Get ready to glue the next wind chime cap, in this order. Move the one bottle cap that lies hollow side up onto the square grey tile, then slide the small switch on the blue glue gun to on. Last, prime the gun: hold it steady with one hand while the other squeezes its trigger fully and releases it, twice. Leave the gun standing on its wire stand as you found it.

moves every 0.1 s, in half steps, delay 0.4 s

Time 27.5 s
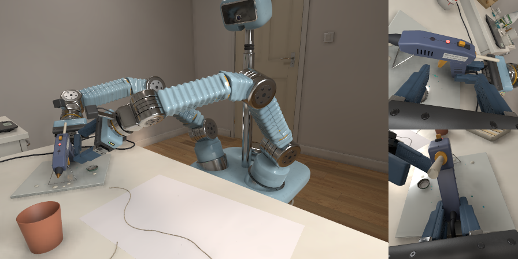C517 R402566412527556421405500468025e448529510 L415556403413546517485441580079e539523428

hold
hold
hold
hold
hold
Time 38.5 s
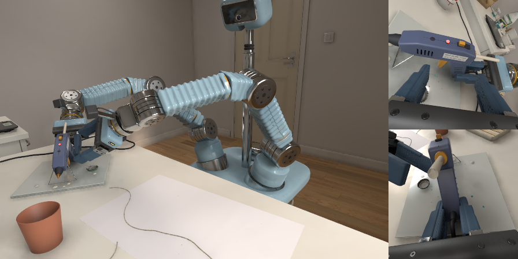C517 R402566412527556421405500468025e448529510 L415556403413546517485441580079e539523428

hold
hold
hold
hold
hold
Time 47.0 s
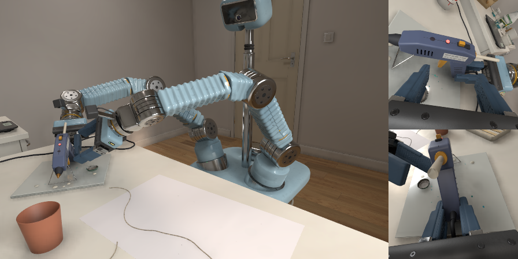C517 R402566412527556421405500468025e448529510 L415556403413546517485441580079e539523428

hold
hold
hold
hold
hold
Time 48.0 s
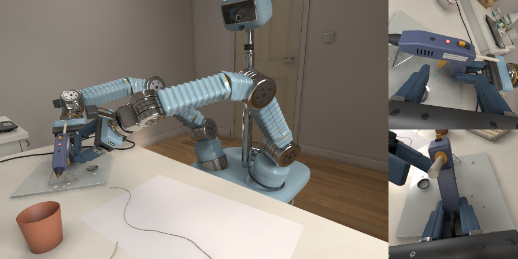C517 R402566412527556421405500468025e448529510 L415556403413546517485441580079e539523428

hold
hold
hold
hold
hold
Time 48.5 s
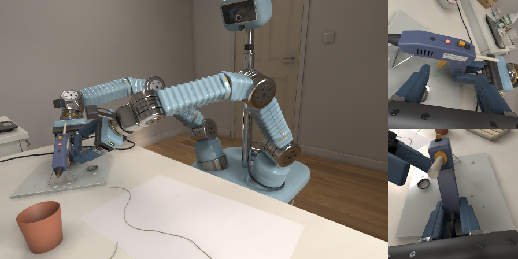C517 R402566412527556421405500468025e448529510 L415556403413546517485441580079e539523428

hold
hold
hold
hold
hold
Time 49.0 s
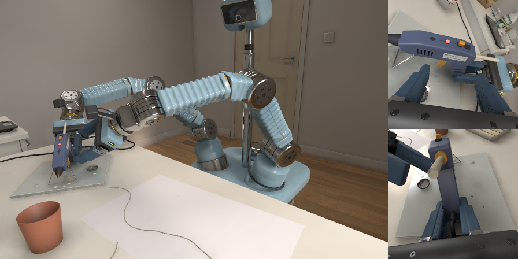C517 R402566412527556421405500468025e448529510 L415556403413546517485441580079e539523428

hold
hold
hold
hold
hold
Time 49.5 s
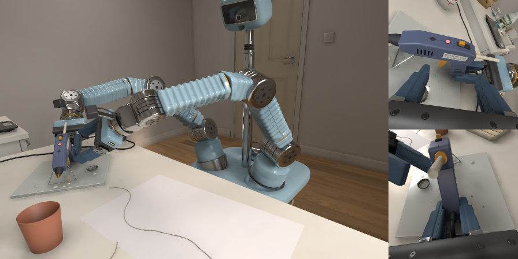C517 R402566412527556421405500468025e448529510 L415556403413546517485441580079e539523428

hold
hold
hold
hold
hold
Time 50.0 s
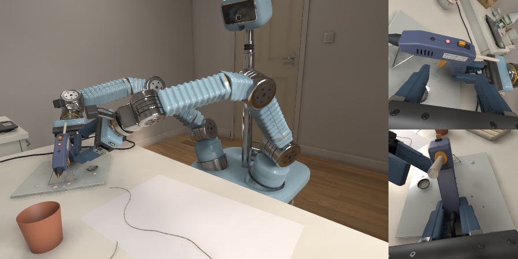C517 R402566412527556421405500468025e448529510 L415556403413546517485441580079e539523428

hold
hold
hold
hold
hold
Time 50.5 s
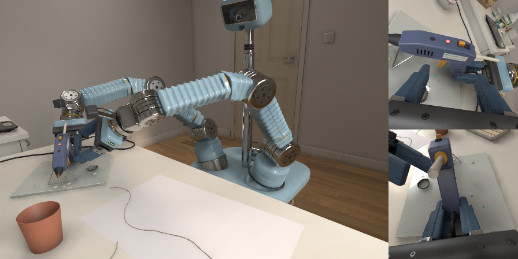C517 R402566412527556421405500468025e448529510 L415556403413546517485441580079e539523428

hold
hold
hold
hold
hold
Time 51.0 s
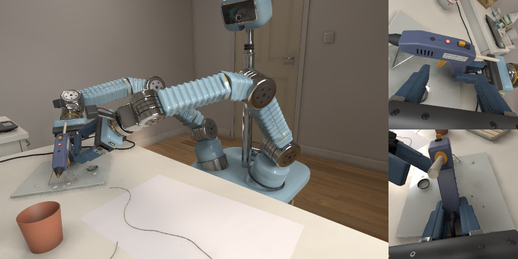C517 R402566412527556421405500468025e448529510 L415556403413546517485441580079e539523428

hold
hold
hold
hold
hold
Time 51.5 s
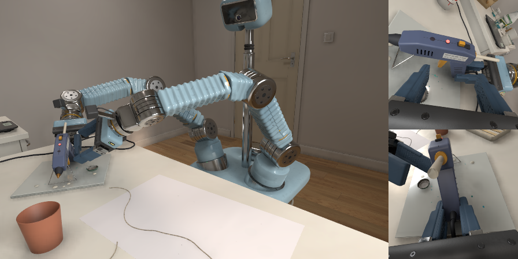C517 R402566412527556421405500468025e448529510 L415556403413546517485441580079e539523428

hold
hold
hold
hold
hold
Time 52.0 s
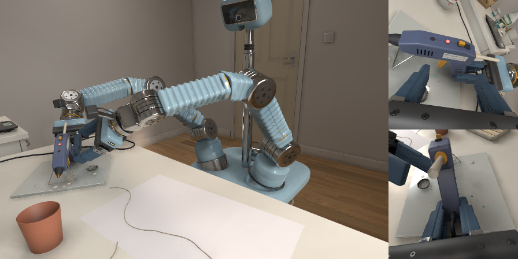C517 R402566412527556421405500468025e448529510 L415556403413546517485441580079e539523428

hold
hold
hold
hold
hold
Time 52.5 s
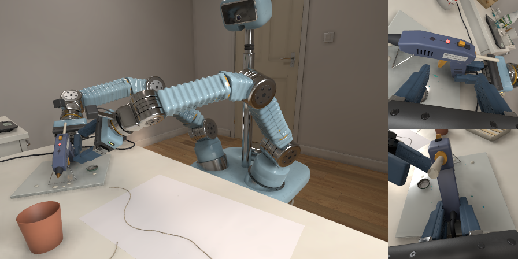C517 R402566412527556421405500468025e448529510 L415556403413546517485441580079e539523428

hold
hold
hold
hold
hold
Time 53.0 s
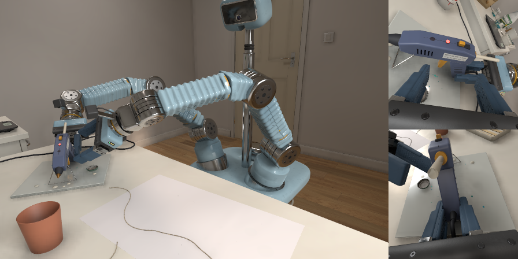C517 R402566412527556421405500468025e448529510 L415556403413546517485441580079e539523428

hold
hold
hold
hold
hold
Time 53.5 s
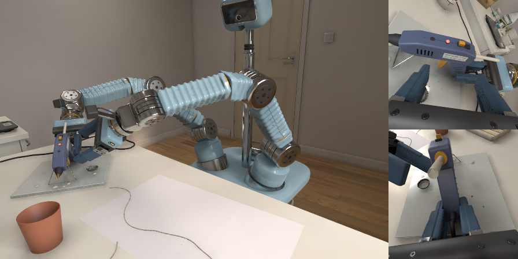C517 R402566412527556421405500468025e448529510 L415556403413546517485441580079e539523428

hold
hold
hold
hold
hold
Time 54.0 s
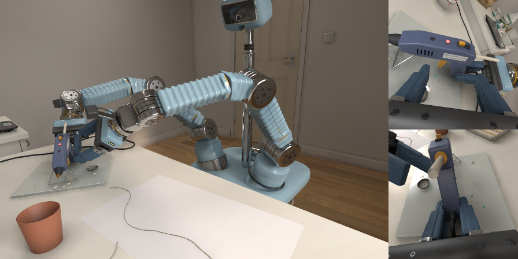C517 R402566412527556421405500468025e448529510 L415556403413546517485441580079e539523428

hold
hold
hold
hold
hold
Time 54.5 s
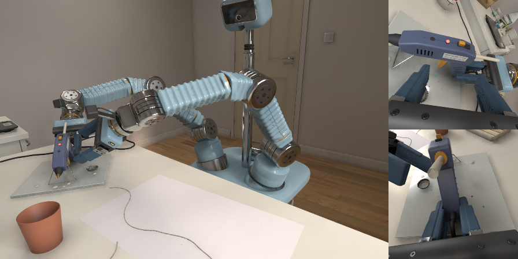C517 R402566412527556421405500468025e448529510 L415556403413546517485441580079e539523428

hold
hold
hold
hold
hold
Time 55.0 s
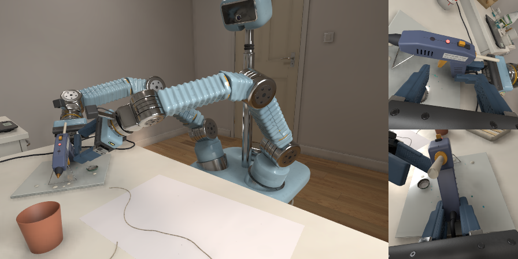C517 R402566412527556421405500468025e448529510 L415556403413546517485441580079e539523428

hold
hold
hold
hold
hold
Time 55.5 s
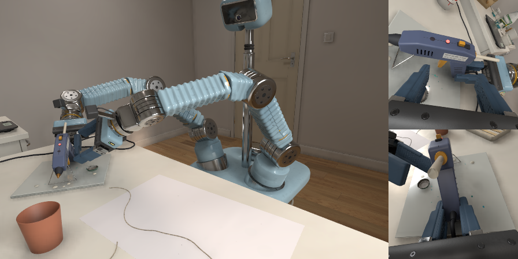C517 R402566412527556421405500468025e448529510 L415556403413546517485441580079e539523428

hold
hold
hold
hold
hold
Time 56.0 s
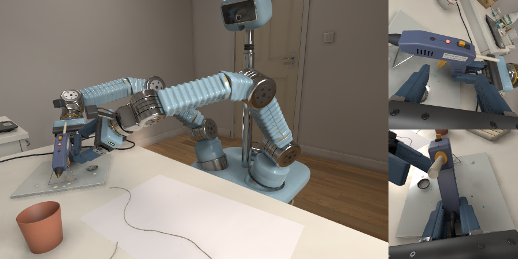C517 R402566412527556421405500468025e448529510 L415556403413546517485441580079e539523428

hold
hold
hold
hold
hold
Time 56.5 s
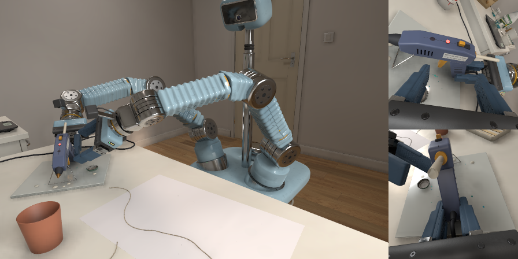C517 R402566412527556421405500468025e448529510 L415556403413546517485441580079e539523428

hold
hold
hold
hold
hold
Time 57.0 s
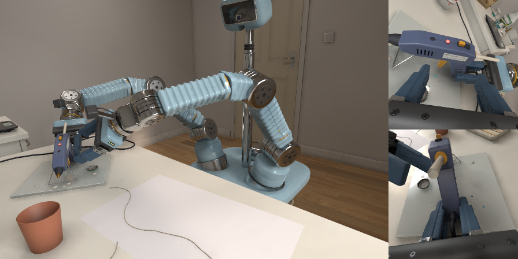C517 R402566412527556421405500468025e448529510 L415556403413546517485441580079e539523428

hold
hold
hold
hold
hold
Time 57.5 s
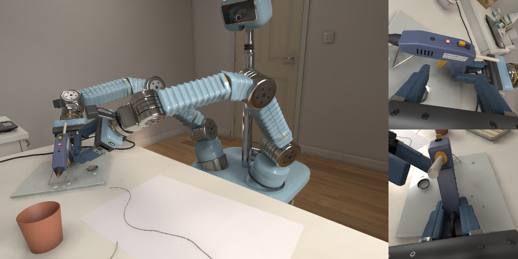C517 R402566412527556421405500468025e448529510 L415556403413546517485441580079e539523428

hold
hold
hold
hold
hold
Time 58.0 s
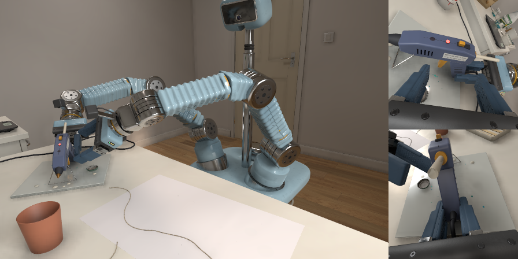C517 R402566412527556421405500468025e448529510 L415556403413546517485441580079e539523428

hold
hold
hold
hold
hold
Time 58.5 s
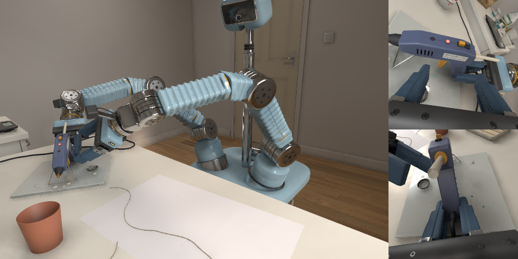C517 R402566412527556421405500468025e448529510 L415556403413546517485441580079e539523428

hold
hold
hold
hold
hold
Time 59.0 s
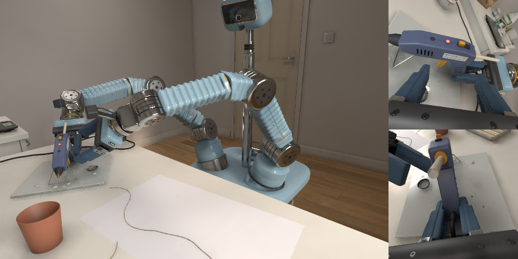C517 R402566412527556421405500468025e448529510 L415556403413546517485441580079e539523428

hold
hold
hold
hold
hold
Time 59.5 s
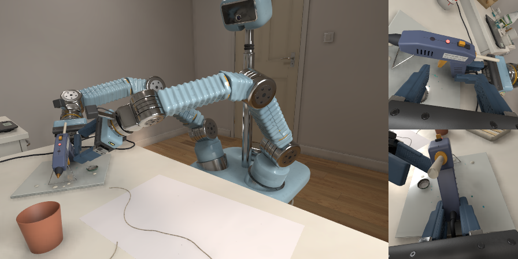C517 R402566412527556421405500468025e448529510 L415556403413546517485441580079e539523428

hold
hold
hold
hold
hold
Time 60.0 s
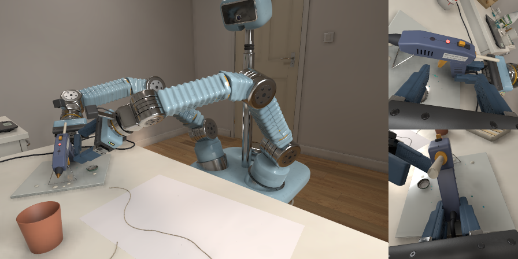C517 R402566412527556421405500468025e448529510 L415556403413546517485441580079e539523428

hold
hold
hold
hold
hold
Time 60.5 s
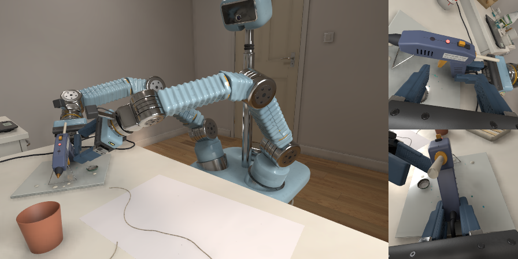C517 R402566412527556421405500468025e448529510 L415556403413546517485441580079e539523428

hold
hold
hold
hold
hold
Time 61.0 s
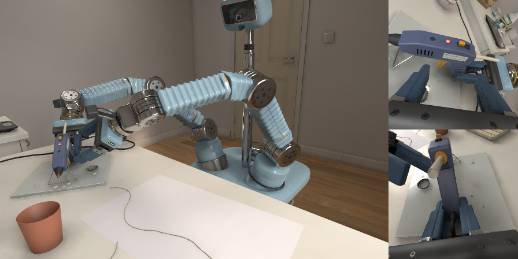C517 R402566412527556421405500468025e448529510 L415556403413546517485441580079e539523428

hold
hold
hold
hold
hold
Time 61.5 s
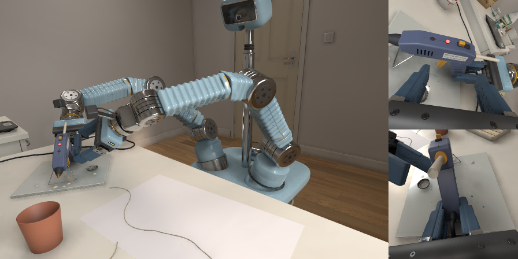C517 R402566412527556421405500468025e448529510 L415556403413546517485441580079e539523428

hold
hold
hold
hold
hold
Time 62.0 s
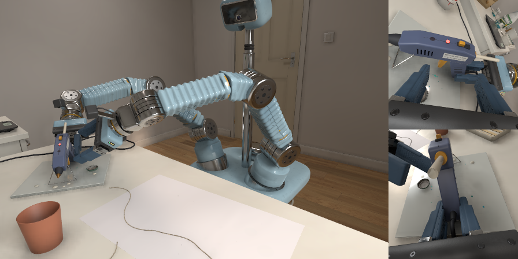C517 R402566412527556421405500468025e448529510 L415556403413546517485441580079e539523428

hold
hold
hold
hold
hold
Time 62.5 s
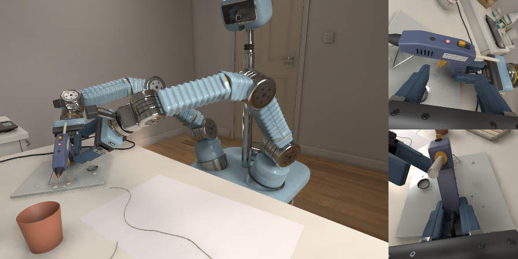C517 R402566412527556421405500468025e448529510 L415556403413546517485441580079e539523428

hold
hold
hold
hold
hold
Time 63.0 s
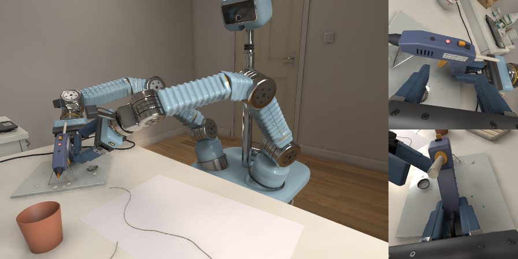C517 R402566412527556421405500468025e448529510 L415556403413546517485441580079e539523428

hold
hold
hold
hold
hold
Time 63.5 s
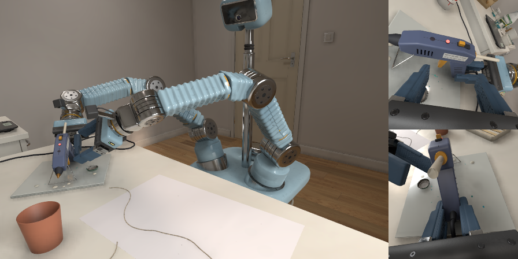C517 R402566412527556421405500468025e448529510 L415556403413546517485441580079e539523428

hold
hold
hold
hold
hold
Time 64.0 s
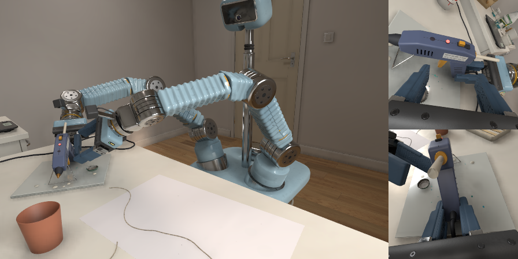C517 R402566412527556421405500468025e448529510 L415556403413546517485441580079e539523428

hold
hold
hold
hold
hold
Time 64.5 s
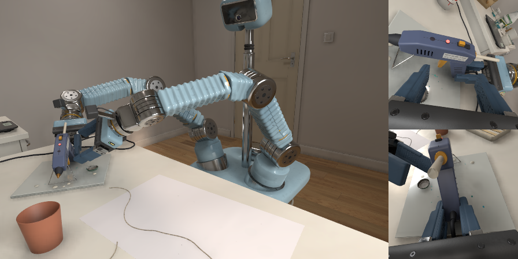C517 R402566412527556421405500468025e448529510 L415556403413546517485441580079e539523428

hold
hold
hold
hold
hold
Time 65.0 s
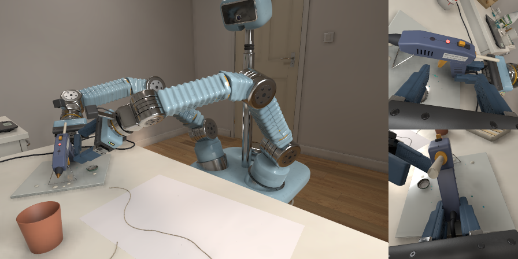C517 R402566412527556421405500468025e448529510 L415556403413546517485441580079e539523428

hold
hold
hold
hold
hold
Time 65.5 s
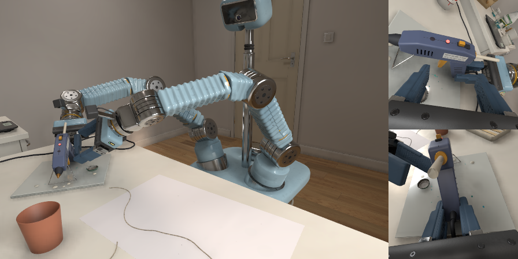C517 R402566412527556421405500468025e448529510 L415556403413546517485441580079e539523428

hold
hold
hold
hold
hold
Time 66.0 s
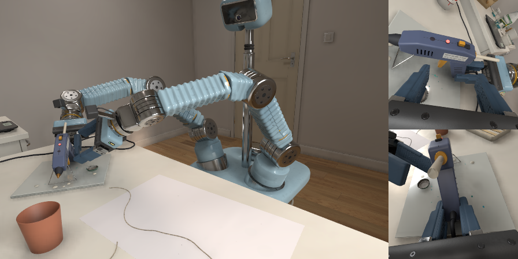C517 R402566412527556421405500468025e448529510 L415556403413546517485441580079e539523428

hold
hold
hold
hold
hold
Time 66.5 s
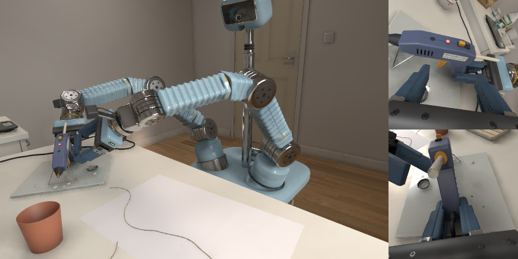C517 R402566412527556421405500468025e448529510 L415556403413546517485441580079e539523428

hold
hold
hold
hold
hold
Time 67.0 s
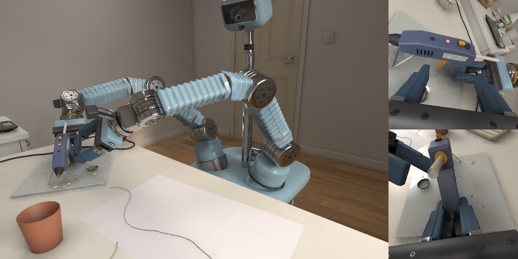C517 R402566412527556421405500468025e448529510 L415556403413546517485441580079e539523428

hold
hold
hold
hold
hold
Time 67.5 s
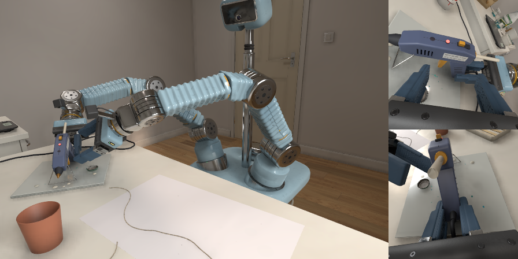C517 R402566412527556421405500468025e448529510 L415556403413546517485441580079e539523428

hold
hold
hold
hold
hold
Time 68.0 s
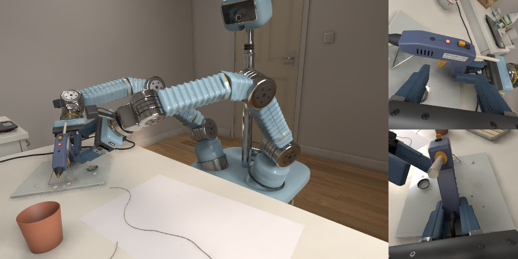C517 R402566412527556421405500468025e448529510 L415556403413546517485441580079e539523428

hold
hold
hold
hold
hold
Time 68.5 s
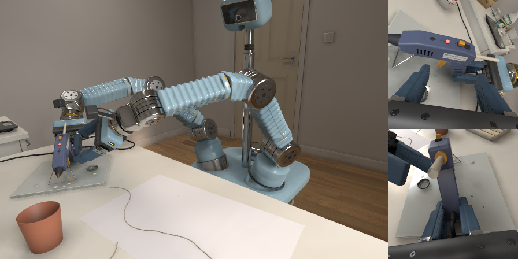C517 R402566412527556421405500468025e448529510 L415556403413546517485441580079e539523428

hold
hold
hold
hold
hold
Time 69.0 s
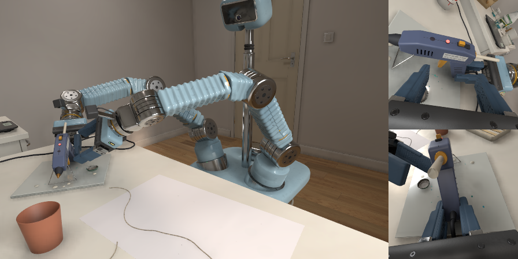C517 R402566412527556421405500468025e448529510 L415556403413546517485441580079e539523428

hold
hold
hold
hold
hold
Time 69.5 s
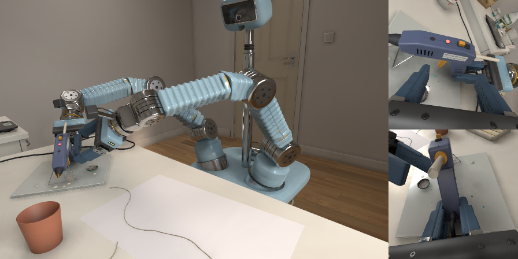C517 R402566412527556421405500468025e448529510 L415556403413546517485441580079e539523428

hold
hold
hold
hold
hold
